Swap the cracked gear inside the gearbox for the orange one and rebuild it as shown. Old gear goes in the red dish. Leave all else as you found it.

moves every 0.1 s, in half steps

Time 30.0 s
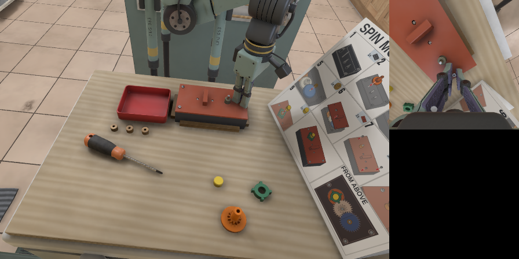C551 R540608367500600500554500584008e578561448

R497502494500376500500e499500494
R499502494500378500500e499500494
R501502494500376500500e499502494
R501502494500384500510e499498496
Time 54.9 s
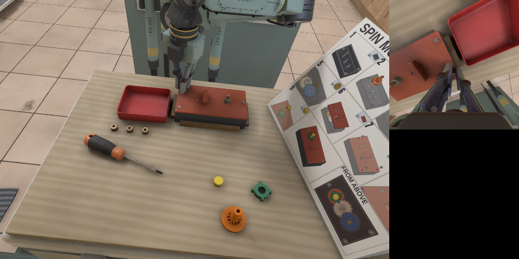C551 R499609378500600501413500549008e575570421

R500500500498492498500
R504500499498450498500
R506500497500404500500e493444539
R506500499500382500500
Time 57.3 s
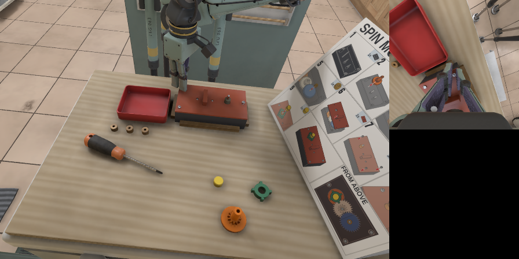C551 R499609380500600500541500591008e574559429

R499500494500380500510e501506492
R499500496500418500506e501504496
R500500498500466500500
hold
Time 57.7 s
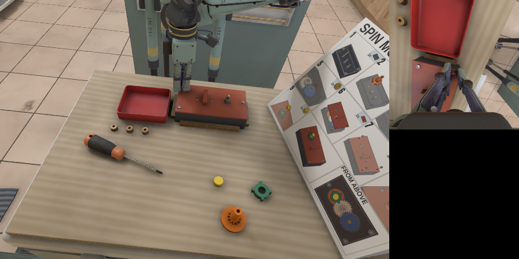C551 R499609379500600500484500599014e574559428

R500500500500504500500
R500500502500540500500
R501500504500588500500
R501502506500616500500e512556470
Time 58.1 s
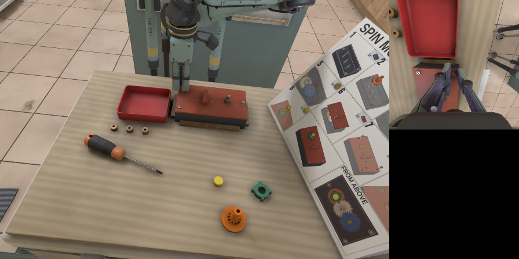C551 R499608380500600500503500600014e575564425

R503502506500622500500e507542479
R503500506500624500500e505518495
R505500505500622500500e503500508
R504500503500624500500e503502506
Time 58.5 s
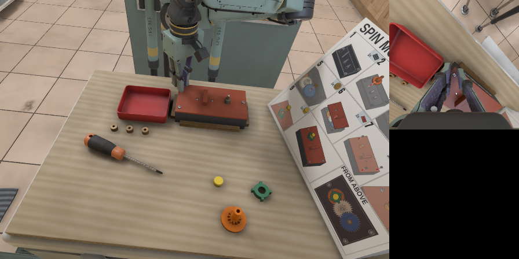C551 R499609381500600500586500551014e576569423

R506500501500622500500e503506504
R506500499500620500500e504512499
R508500499500620500500e502508502
R506500497500622500500e501498504
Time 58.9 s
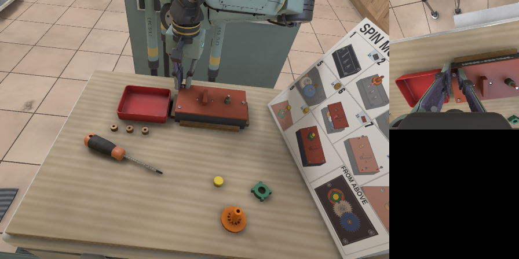C551 R501609381500600500593500464014e577571424

R506500497500622500500e501494508
R503500496500624500500e499492504
R503500494500624500500e498494502
R501500494500622500500e498496500
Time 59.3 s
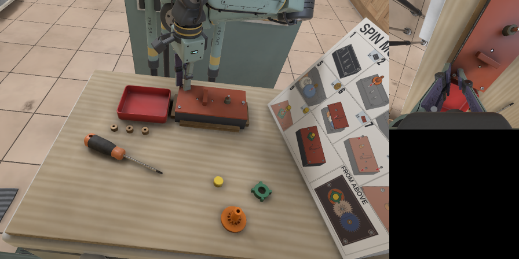C551 R501609380500600500541500409014e577570425

R501500494500622500500e498496498
R499500494500620500500e498494498
R497500494500622500500e496488501
R495502495500622500500e496488501
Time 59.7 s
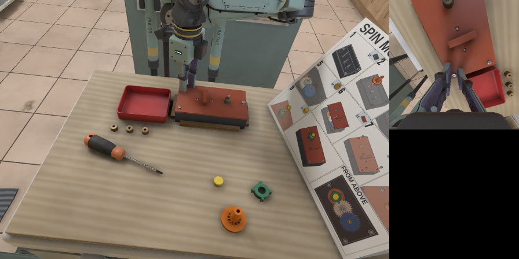C551 R501609379500600500445500417014e576569424

R496500497500622500500e497496496
R494500499500622500500e497500492
R494500499500624500500e497502490
R494500499500624500500e497498494
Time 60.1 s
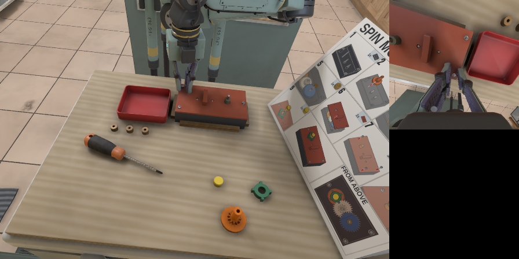C551 R500609378500600500400500492014e576568423

R494500501500618500500e498512486
R496500501500584500500
R498500500500534500500
hold
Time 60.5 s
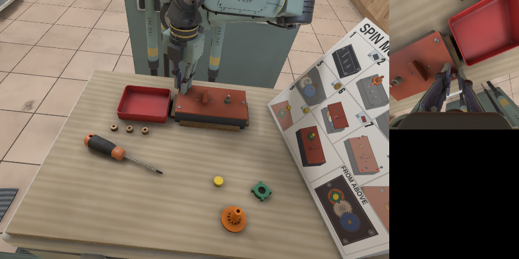C551 R499609378500600500413500549014e576571420

hold
R500502500500498500486
hold
hold
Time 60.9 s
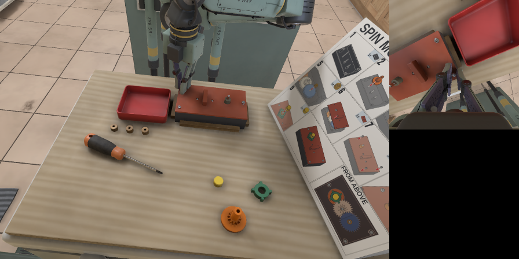C551 R499609378500600500413500549009e576571420

hold
hold
hold
R500500500500498500500
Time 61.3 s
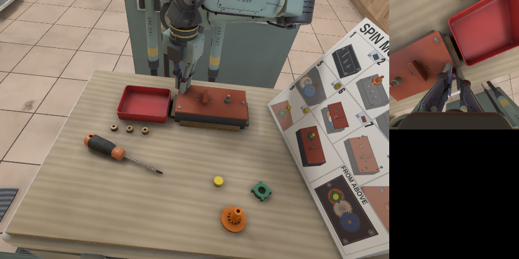C551 R499609378500600500413500549008e576571421

R502500500500460500500
R506500499500412500500e495448537
R506500499500386500500
R506500501500380500500e493454535
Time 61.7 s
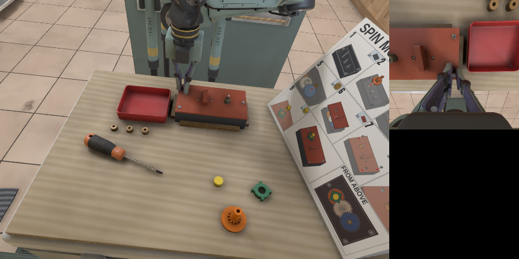C551 R500609378500600500400500498008e575563427

R506500501500376500500e495470525
R506500503500376500500e498488514
R504500503500376500500e501498508
R505500505500378500500e503506504
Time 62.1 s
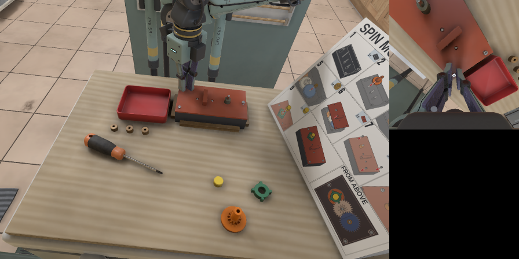C551 R501609378500600500431500428008e575559431

R503500506500378500500e499498504
R501500506502376500500e499494506
R501500506502376500500e501498504
R499500506500378500500e500502502
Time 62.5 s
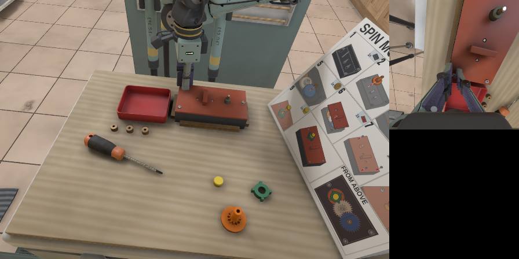C551 R502609380500600500525500403008e575559432

R497500504500380500500e500502498
R497500504500380500500e499502496
R496500503500384500500e501506494
R494500503500384500500e499502494
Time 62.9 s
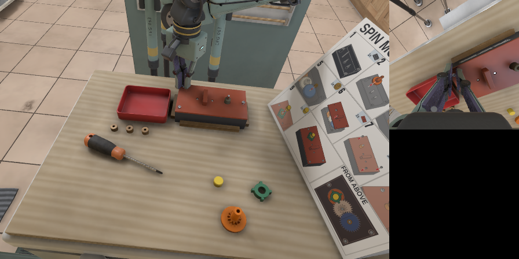C551 R501609381500600500590500456008e575559431

R494500501500380500500e497498494
R494500499500380500500e496494497
R494500499500376500500e495496495
R496500497500380500500e497500492
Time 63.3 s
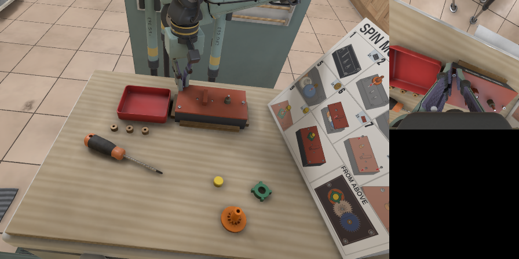C551 R499609381500600500591500541008e574559430

R495500495500378500500e499502490
R497500494500376500500e499504490
R497500494500376500500e499504490
R499500494500376500510e496496497
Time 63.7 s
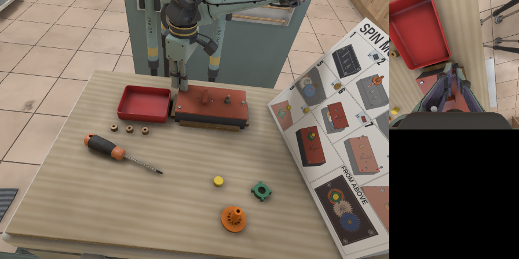C551 R499609380500600500525500597008e574559428

R501500494500408500506e496492503
R502502498500456500500
R500500500
hold
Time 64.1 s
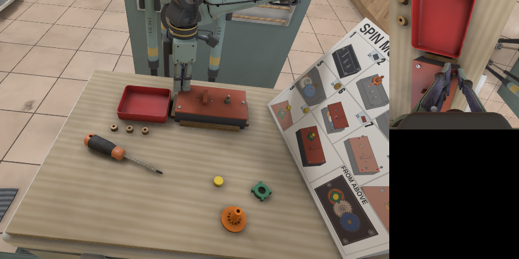C551 R499609379500600500483500599014e574558429

R500500502500532500500
R501500504500580500500
R501500506500610500500
R501502506500622500500e508548473
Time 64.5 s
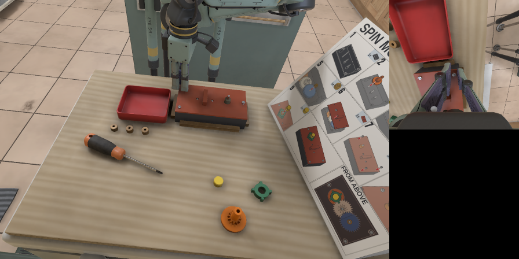C551 R499609380500600500521500598014e575566425

R503502506500622500500e503522490
R504500503500624500500e502508500
R506500503500622500500e502510500
R506500501500624500500e502508500
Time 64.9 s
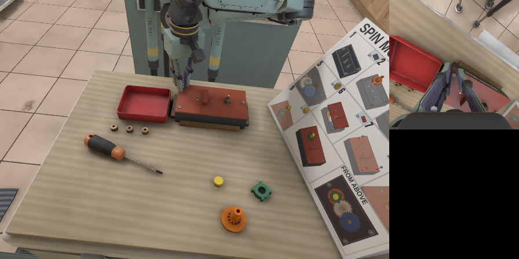C551 R500609381500600500594500535014e576570423

R506500501500622500500e503500506
R506500499500620500500e503502504
R506500497500622500500e502504502
R505500495500624500500e502504502
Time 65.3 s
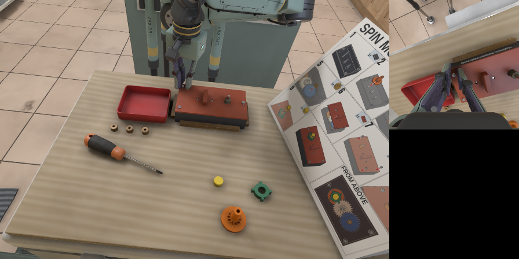C551 R501609381500600500586500448014e577571424

R503500496500622500500e501496504
R503500496500624500500e501496504
R501500496500622500500e499492504
R501500494500622500500e498492502
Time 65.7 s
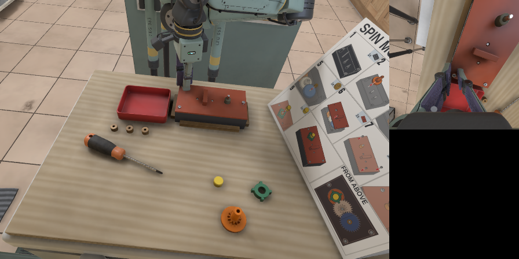C551 R502609380500600500513500401014e577570425

R499500494500624500500e496488503
R497500494500622500500e496490499
R495500495500624500500e498492498
R495500495500620500500e497500492
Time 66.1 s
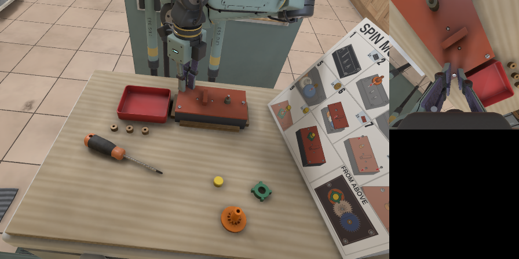C551 R501609378500600500431500428014e576568424

R496500497500622500500e497500492
R494500499500622500500e497500492
R494500499500622500500e497498494
R494502501500620500500e499506492
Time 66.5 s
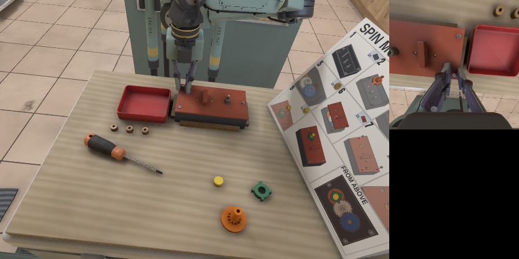C551 R500609378500600500400500510014e576568423

R496500501500590500500e499510490
R496500501500546500500
R498500500
hold
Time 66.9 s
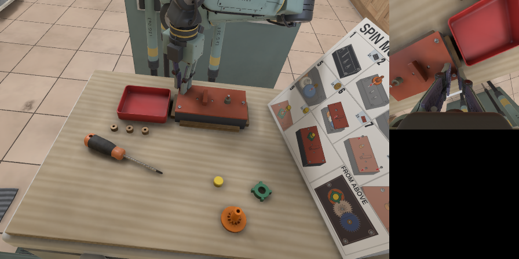C551 R499609378500600500413500549014e575570421

R502500500500498500486
hold
R500500500
hold
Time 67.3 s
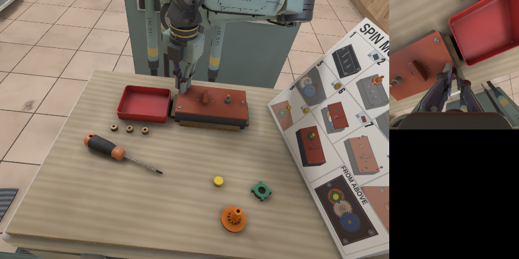C551 R499609378500600500413500548009e575570421

hold
hold
hold
R502500500500470500500
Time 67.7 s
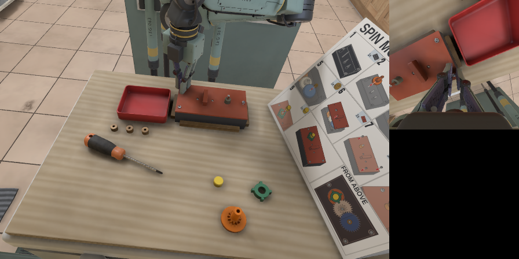C551 R499609378500600500413500548008e575570421

R504500499500422500500e496454533
R506500499500388500500
R506500501500378500500e493454535
R506500501500376500500e497474525
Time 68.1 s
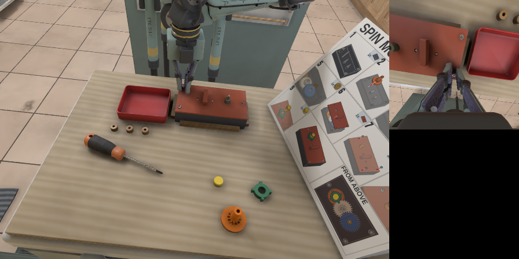C551 R500609378500600500402500480008e574560428

R506500503500378500500e498488514
R505500505500378500500e503500508
R505500505500376500500e503506504
R503500506502378500500e501500504
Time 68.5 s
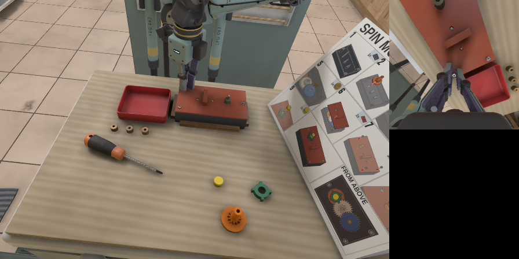C551 R502609379500600500455500411008e575559431

R501500506502378500500e501498504
R501500506500378500500e501498504
R499500506500378500500e501500504
R497500506500380500500e498500500
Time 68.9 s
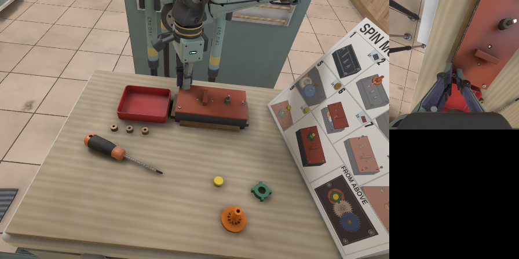C551 R502609380500600500531500405008e575559432

R497500504500382500500e500502498
R495500505500382500500e501506494
R494500503500384500500e499504494
R494502501500382500500e497500494
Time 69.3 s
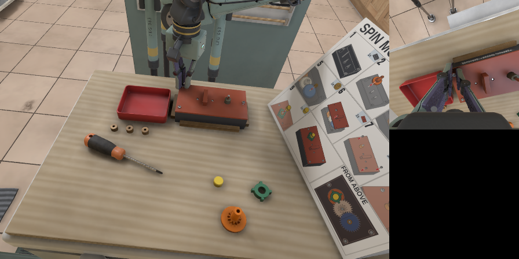C551 R501609381500600500596500473008e575559431

R494502501500382500500e497496496
R494502499500378500500e497496494
R494502497500376500500e497496494
R496502497500376500500e499502492
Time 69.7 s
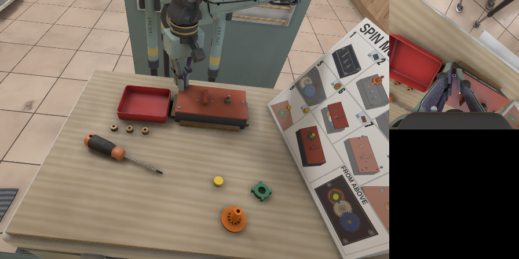C551 R499609381500600500582500557008e574558430

R497502494500376500500e499506490
R497502494500376500500e501506490
R499502494500376500500e501506492
R499502494500400500510e501502496
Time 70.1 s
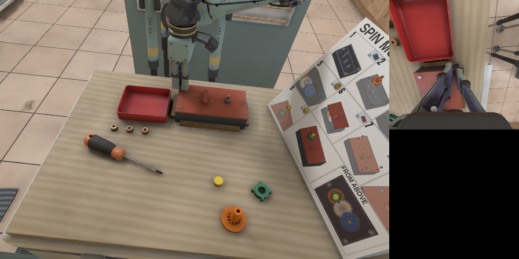C551 R499608380500600500506500600008e574559428

R500502498500448500506
hold
hold
R500500500500522502500
